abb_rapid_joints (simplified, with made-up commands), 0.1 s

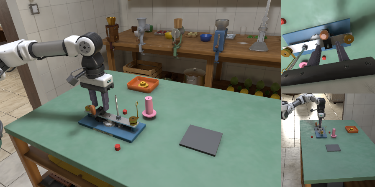R joints -46 102 74 126 71 96 107, 586 -123 79, 0 1 -100, 17 99 1, 41. Torso joints 568. Base. Camera 51 -495 458, 82 33 -47, 34 -94 -6
MoveAbsJ [-45.5,102.4,73.6,125.8,70.6,95.9,106.8], v10, fine, tool0;
g_MoveTo 41.1;
Set_torso [567.6];
Set_base [0.0,0.0,0.0];

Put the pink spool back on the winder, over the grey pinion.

MoveAbsJ [-40.4,105.3,73.0,119.8,68.4,96.8,103.2], v300, fine, tool0;
Set_base [-0.2,0.1,0.0];
